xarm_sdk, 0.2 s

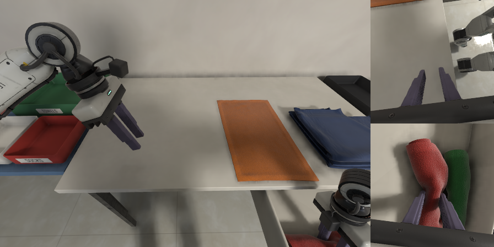R 194 -424 716, -33 -16 -93, -94 -1 33, 36. L 410 138 954, -4 -31 -95, -100 -1 4, 34. Base. Head 0 46. Camera 151 0 1285, 70 0 -72, 0 -100 0
right.set_servo_cartesian([193.6, -423.5, 716.0, 160.4, -8.6, -86.4])
right.set_gripper_position(241)
left.set_servo_cartesian([410.3, 137.6, 953.6, 177.4, -17.9, -88.6])
left.set_gripper_position(224)
base.move(0.0, 0.0, 0.0)
head.move(0.1, 45.8)

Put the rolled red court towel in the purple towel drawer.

right.set_servo_cartesian([194.6, -423.5, 717.0, 160.3, -8.5, -86.4])
right.set_gripper_position(334)
base.move(0.1, 0.0, 0.0)
head.move(0.0, 45.9)
